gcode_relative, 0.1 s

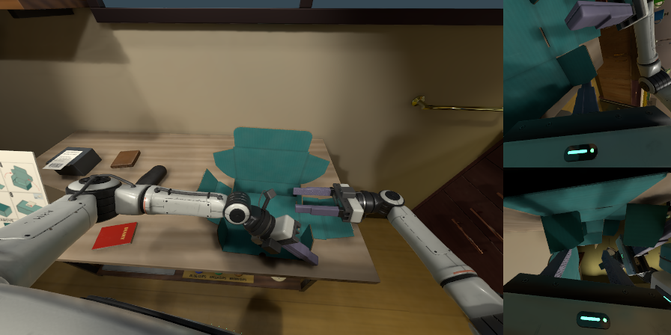R 482 -64 94, -8 99 -11, -96 -5 26, 76. L 325 -114 48, -10 -80 -59, -6 -59 81, 0. Base. Head 12 45. Camera 147 17 547, 69 15 -70, 21 -98 0

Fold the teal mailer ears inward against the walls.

T1 G91 G1 X0.0 Y0.0 Z0.0 A0.0 B0.0 C0.0 S76.1
T2 G91 G1 X7.4 Y0.1 Z6.4 A0.1 B0.1 C1.3 S0.0
